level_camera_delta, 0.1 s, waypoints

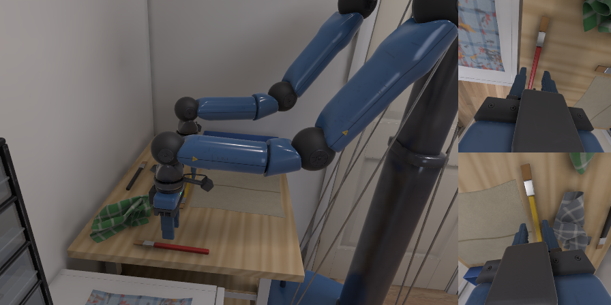R -106 514 869, 1 100 0, -100 1 7, 32. L -114 514 595, 0 100 0, 10 0 99, 34. Base. Camera 583, 3 44 90, 100 -6 0

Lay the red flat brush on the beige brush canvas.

R498534494500499500496 L498533500500502500496 B500500500
